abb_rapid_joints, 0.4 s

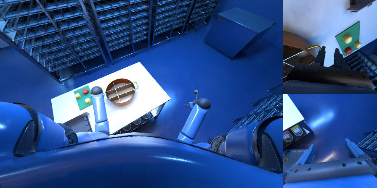R joints 29 -8 119 0 -86 137, 424 -404 172, 37 -20 -91, 18 -94 29, 94. L joints 19 0 103 -17 -85 -24, 461 415 133, 19 37 -91, 3 92 38, 31. Torso joints 845. Base. Camera 96 3 903, 49 3 -87, 5 -100 0
T_ROB_R: MoveAbsJ [28.7,-7.6,118.8,0.0,-86.2,137.4], vmax, fine, tool0;
T_ROB_R: g_MoveTo 94.0;
T_ROB_L: MoveAbsJ [19.0,0.5,103.3,-16.7,-85.4,-24.4], vmax, fine, tool0;
T_ROB_L: g_MoveTo 30.5;
Set_torso [845.0];
Set_base [0.0,0.0,0.0];

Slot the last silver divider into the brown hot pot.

T_ROB_L: MoveAbsJ [27.4,-0.1,104.0,-19.6,-87.9,-46.8], vmax, fine, tool0;
T_ROB_L: g_MoveTo 33.5;
Set_base [0.0,0.1,0.0];
